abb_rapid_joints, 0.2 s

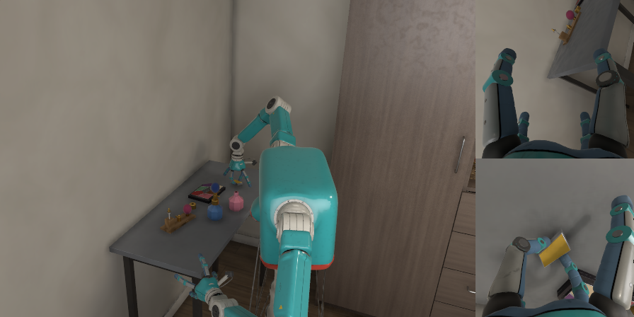R joints 28 112 -75 99 112 -42 -62, 235 -654 25, -1 -1 -100, 66 75 -1, 24, tips 0 -18 123, 90 0 113, 0 19 123, -90 0 113. L joints 4 64 -47 123 25 14 89, 345 167 74, 53 -84 -7, -82 -50 -28, 126, tips 0 73 123, 73 0 123, 0 -73 123, -73 0 123. Torso joints 394. Base. Camera 172 1425 1098, 3 -91 -41, -100 -4 2
T_ROB_R: MoveAbsJ [27.7,112.2,-75.2,98.7,112.4,-41.5,-61.8], vmax, fine, tool0;
T_ROB_R: g_MoveTo 23.7;
T_ROB_R: Set_thumb [0.0,-18.0,123.3];
T_ROB_R: Set_index [89.9,0.0,113.3];
T_ROB_R: Set_middle [0.0,19.2,123.0];
T_ROB_R: Set_ring [-89.9,0.0,113.3];
T_ROB_L: MoveAbsJ [3.6,64.0,-46.9,123.5,25.4,13.7,88.7], vmax, fine, tool0;
T_ROB_L: g_MoveTo 126.1;
T_ROB_L: Set_thumb [0.0,72.7,123.1];
T_ROB_L: Set_index [72.8,0.0,123.1];
T_ROB_L: Set_middle [0.0,-72.8,123.1];
T_ROB_L: Set_ring [-72.8,0.0,123.1];
Set_torso [394.0];
Set_base [0.0,0.0,0.0];

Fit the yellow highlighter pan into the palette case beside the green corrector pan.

T_ROB_R: MoveAbsJ [29.0,112.6,-73.3,99.7,111.1,-44.3,-52.3], vmax, fine, tool0;
T_ROB_R: g_MoveTo 8.6;
T_ROB_R: Set_thumb [0.0,-12.8,121.5];
T_ROB_R: Set_index [86.9,0.0,115.6];
T_ROB_R: Set_middle [0.0,12.8,120.3];
T_ROB_R: Set_ring [-86.9,0.0,115.6];
